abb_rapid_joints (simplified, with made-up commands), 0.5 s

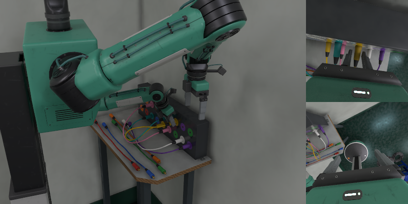R joints 124 26 -128 117 -69 59 -106, 489 -108 1221, 0 0 -100, 0 -100 0, 110. L joints 7 25 -17 106 13 -83 34, 562 302 940, 41 9 -91, 22 -98 0, 30. Torso joints 858. Base. Camera 20 -1059 1738, 28 86 -42, 95 -31 0
T_ROB_R: MoveAbsJ [124.2,26.3,-128.4,116.8,-69.2,59.2,-105.7], v10, fine, tool0;
T_ROB_R: g_MoveTo 110.0;
T_ROB_L: MoveAbsJ [7.0,24.8,-16.8,105.9,12.7,-83.2,34.0], v10, fine, tool0;
T_ROB_L: g_MoveTo 30.4;
Set_torso [858.5];
Set_base [0.0,0.0,0.0];

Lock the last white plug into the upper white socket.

T_ROB_R: MoveAbsJ [124.2,26.3,-128.4,116.9,-69.3,59.2,-105.6], v10, fine, tool0;
T_ROB_L: MoveAbsJ [6.9,26.4,-15.6,111.9,14.0,-88.9,35.9], v80, fine, tool0;
Set_base [-0.1,0.0,0.0];
